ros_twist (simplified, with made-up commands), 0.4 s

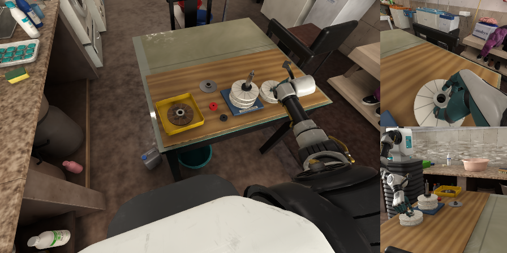R 501 -639 61, 47 17 -86, 34 -94 0, 26, tips 15 18 125, 15 75 126, 6 43 74, -10 40 66, -21 39 60. Base. Camera 69 -27 670, 48 -16 -86, -31 -95 0

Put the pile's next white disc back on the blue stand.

twist: {linear: {x: -0.001, y: -0.001, z: 0.001}, angular: {x: 0.01, y: 0.02, z: -0.02}}
gripper: {position: 0.006}
thumb: {thumb_x: 0.002, thumb_y: 0.016, thumb_z: -0.004}
index: {index_x: 0.004, index_y: -0.026, index_z: -0.007}
middle: {middle_x: 0.000, middle_y: -0.001, middle_z: -0.004}
ring: {ring_x: 0.000, ring_y: 0.000, ring_z: -0.006}
little: {little_x: 0.000, little_y: 0.000, little_z: -0.004}
cmd_vel: {linear: {x: 0.000, y: 0.000}, angular: {z: 0.000}}
